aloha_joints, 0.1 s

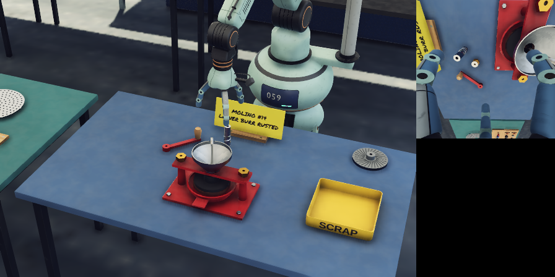R joints 10 25 99 1 52 20, 491 -84 1024, -1 0 -100, 86 -50 -1, 142, tips 0 -80 147, 68 39 147, -68 39 147. Torso joints 308. Base. Camera 2041 475 2047, -77 -30 -57, -36 93 0
[0.167, 0.433, 1.721, 0.012, 0.905, 0.352, 1.00, 0.000, -0.080, 0.147, 0.068, 0.039, 0.147, -0.068, 0.039, 0.147, 0.308, 0.000, 0.000, 0.000]

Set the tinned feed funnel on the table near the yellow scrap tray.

[0.139, 0.536, 1.495, 0.009, 1.024, 0.381, 1.00, 0.000, -0.079, 0.147, 0.069, 0.040, 0.147, -0.068, 0.039, 0.147, 0.308, 0.000, 0.000, 0.000]
